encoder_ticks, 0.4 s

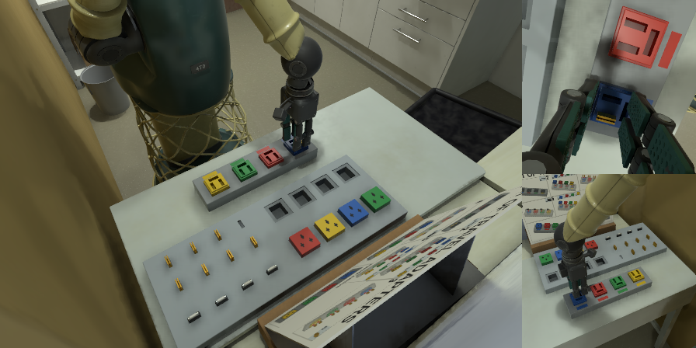R joints 152 -10 31 116 -11 -36 133, 574 87 85, 0 0 -100, -100 3 0, 34. Torso joints 443. Camera 1062 -315 705, -55 32 -77, 55 84 -4
3774,1935,2406,3363,1917,1636,3561,34,443

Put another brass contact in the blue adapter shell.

3751,1997,2343,3348,1875,1618,3510,34,443
